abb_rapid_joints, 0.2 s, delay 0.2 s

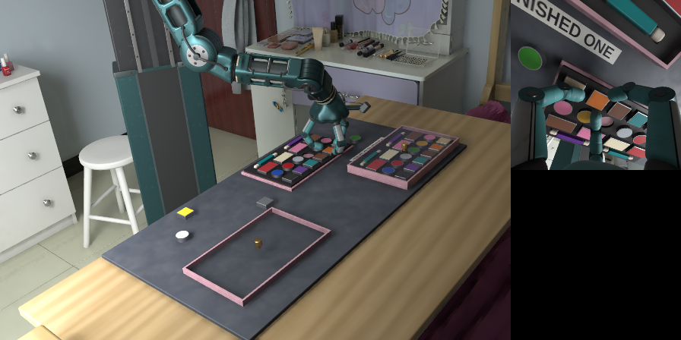R joints -67 14 67 38 -63 110, 181 401 27, 0 1 -100, 58 -82 -1, 38, tips 0 -27 136, 24 14 136, -24 14 136. Torso joints 820. Base. Camera 1492 -46 730, -87 16 -47, 23 97 -10
MoveAbsJ [-67.4,14.0,67.2,38.1,-62.6,109.8], vmax, fine, tool0;
g_MoveTo 38.1;
Set_thumb [0.0,-26.9,136.3];
Set_index [24.0,13.8,136.2];
Set_middle [-23.8,13.8,136.3];
Set_torso [820.0];
Set_base [0.0,0.0,0.0];

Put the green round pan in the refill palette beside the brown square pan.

MoveAbsJ [-69.0,14.3,71.3,36.2,-64.8,114.7], vmax, fine, tool0;
g_MoveTo 38.9;
Set_thumb [0.0,-27.5,136.8];
Set_index [24.1,13.5,136.4];
Set_middle [-24.3,13.8,136.4];
Set_base [0.1,0.0,0.0];
